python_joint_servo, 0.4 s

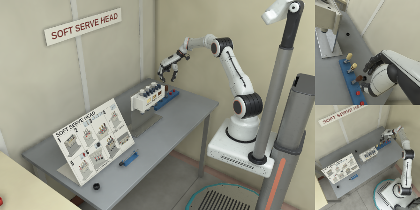R joints 40 50 62 21 71 -108, 697 -358 174, 0 0 -100, 87 50 0, 38, tips 21 37 177, 34 96 178, 9 96 178, -14 57 94, -30 55 85. Torso joints 528. Base. Camera -150 1302 1128, 41 -74 -53, -87 -50 1
arm.servo_j([0.694, 0.872, 1.091, 0.368, 1.232, -1.884])
arm.gripper.move(0.038)
arm.move_thumb(0.021, 0.037, 0.177)
arm.move_index(0.034, 0.096, 0.178)
arm.move_middle(0.009, 0.096, 0.178)
arm.move_ring(-0.014, 0.057, 0.094)
arm.move_little(-0.030, 0.055, 0.085)
torso.move(0.528)
base.move(0.000, 0.000, 0.000)

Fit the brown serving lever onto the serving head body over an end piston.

arm.servo_j([0.681, 0.897, 1.108, 0.400, 1.183, -1.890])
arm.gripper.move(0.040)
arm.move_thumb(0.021, 0.036, 0.177)
arm.move_index(0.033, 0.097, 0.178)
arm.move_middle(0.009, 0.097, 0.178)
arm.move_ring(-0.014, 0.058, 0.093)
arm.move_little(-0.030, 0.055, 0.084)
